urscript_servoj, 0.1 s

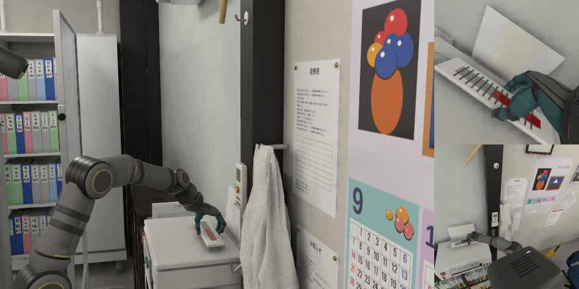R joints -23 21 18 89 148 -36 -116, 503 325 193, 0 27 -96, 100 0 0, 46, tips 13 10 105, 17 69 105, 3 69 105. Torso joints 530. Camera 219 -1011 662, 23 96 -14, 97 -23 -1
servoj([-0.4003, 0.3647, 0.3226, 1.5575, 2.5866, -0.6284, -2.0275])
rq_move(110)
set_thumb([0.013, 0.010, 0.105])
set_index([0.017, 0.069, 0.105])
set_middle([0.003, 0.069, 0.105])
set_torso([0.530])

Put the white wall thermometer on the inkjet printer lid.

servoj([-0.4082, 0.3761, 0.3147, 1.5766, 2.5640, -0.6010, -2.0005])
rq_move(156)
set_thumb([0.015, 0.044, 0.095])
set_index([0.017, 0.045, 0.100])
set_middle([0.003, 0.056, 0.102])
